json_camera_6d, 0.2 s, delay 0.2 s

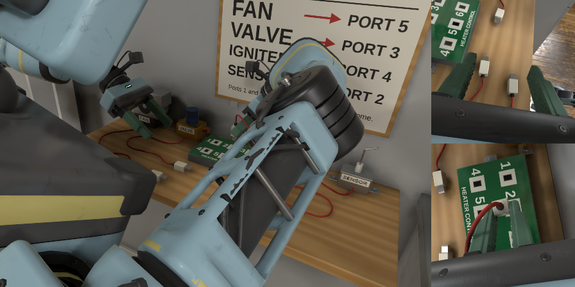R 57 -35 775, -56 55 62, 45 -42 79, 17. L -132 -37 705, 70 72 -3, -47 42 -78, 64. Base. Camera 433, 5 -87 -49
{"right": {"position": [0.057, -0.035, 0.775], "rotation": [-0.697, -0.717, 0.012, 0.449, -0.423, 0.787], "gripper": 0.017}, "left": {"position": [-0.132, -0.037, 0.705], "rotation": [0.546, -0.558, -0.625, -0.467, 0.416, -0.780], "gripper": 0.064}, "base": [0.000, 0.000, 0.000]}

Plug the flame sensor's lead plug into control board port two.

{"right": {"position": [0.058, -0.023, 0.791], "rotation": [-0.685, -0.728, 0.032, 0.471, -0.408, 0.782], "gripper": 0.000}, "left": {"position": [-0.132, -0.037, 0.705], "rotation": [0.545, -0.559, -0.625, -0.468, 0.416, -0.780], "gripper": 0.064}, "base": [0.000, 0.000, 0.000]}
